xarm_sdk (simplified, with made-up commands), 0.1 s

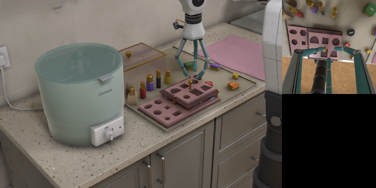R 417 -120 121, -3 -2 -100, -55 -84 3, 43, tips 0 -28 199, 24 14 200, -24 14 199. Base. Camera -387 1062 879, 58 -63 -51, -75 -66 -4
arm.set_servo_cartesian([417.1, -119.7, 121.1, 178.3, 1.0, -33.1])
arm.set_gripper_position(210)
arm.move_thumb(0.0, -27.9, 199.3)
arm.move_index(24.3, 13.9, 199.7)
arm.move_middle(-24.3, 13.9, 199.3)
base.move(0.0, 0.0, 0.0)

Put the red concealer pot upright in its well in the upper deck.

arm.set_servo_cartesian([415.4, -137.8, 122.0, 178.4, 1.1, -25.1])
arm.move_index(24.4, 14.1, 199.6)
arm.move_middle(-24.4, 13.9, 199.2)
base.move(0.0, -0.1, 0.0)
